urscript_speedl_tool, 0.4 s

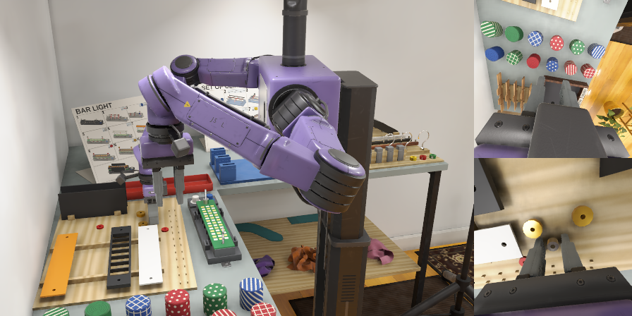R -261 696 1318, 0 100 0, -20 0 98, 29. L -135 407 856, 0 100 0, 97 0 25, 28. Base. Camera 1540, 0 36 93, 100 1 0

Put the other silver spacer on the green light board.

speedl(in_tool([0.000, -0.001, -0.002, 0.00, 0.00, 0.00]), a=5) # right
rq_move(255) # right
speedl(in_tool([0.000, 0.000, 0.000, 0.00, 0.00, 0.00]), a=5) # left
rq_move(178) # left
set_base([0.000, 0.000, 0.000])
